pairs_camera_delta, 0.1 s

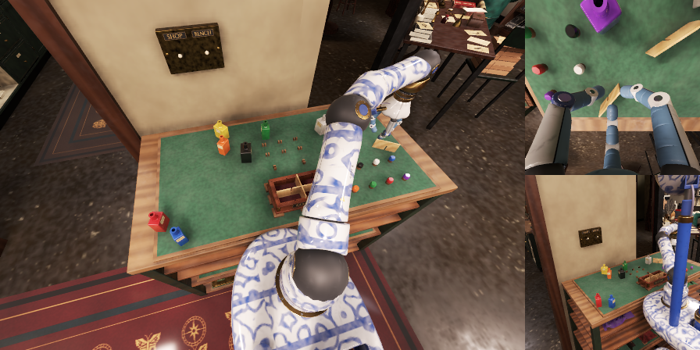R 448 -163 780, 0 58 82, 27 -78 56, 28, tips 0 -22 147, 19 11 147, -19 11 147. Base. Head -15 55. Camera 662, 0 -57 -82

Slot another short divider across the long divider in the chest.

position x=+26 y=-13 z=+19 rotation rx=+0.5 ry=+2.3 rz=+3.3 grip=-1 thumb thumb_x=+0 thumb_y=+0 thumb_z=+0 index index_x=+0 index_y=+0 index_z=+0 middle middle_x=+0 middle_y=+0 middle_z=+0 | base forward=+0 left=+0 turn_left=+0.0
